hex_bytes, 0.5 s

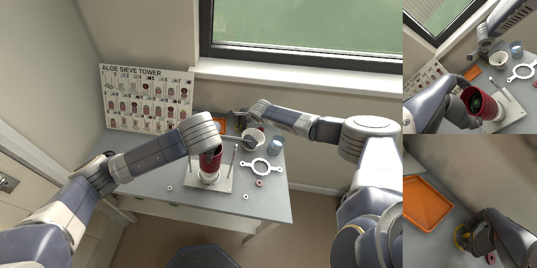R 197 659 571, -1 100 0, 0 0 100, 24, tips 15 27 124, 24 66 125, 7 66 125, -10 40 66, -22 39 59. L 30 472 317, -1 100 0, -17 -1 -98, 70, tips 15 -3 124, 24 -88 125, 6 -88 125, -10 -43 56, -22 -42 51. Base. Head -5 52. Camera 682, 0 79 62, 100 0 0

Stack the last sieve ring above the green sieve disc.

8067FD80A800800800D537FE8418008007C58008007CC8008008008008008008008077FB8118008008006C27FE8717FD80E7CA7FE8007C9803800800800800800800800800800800800
